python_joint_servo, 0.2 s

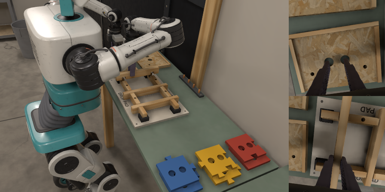R joints 103 0 -102 96 -78 77 -81, 360 70 74, 0 0 -100, -11 -99 0, 19. L joints 110 66 -122 121 -90 75 -130, 376 300 33, 0 0 -100, -6 -100 0, 37. Torso joints 318. Base. Camera -125 -842 707, 42 68 -60, 87 -50 5
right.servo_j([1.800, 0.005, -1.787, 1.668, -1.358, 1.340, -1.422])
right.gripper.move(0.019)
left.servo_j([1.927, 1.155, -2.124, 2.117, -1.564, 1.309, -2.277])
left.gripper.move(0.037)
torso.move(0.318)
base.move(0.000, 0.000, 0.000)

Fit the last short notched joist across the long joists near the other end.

right.servo_j([1.801, 0.009, -1.787, 1.674, -1.359, 1.339, -1.419])
right.gripper.move(0.000)
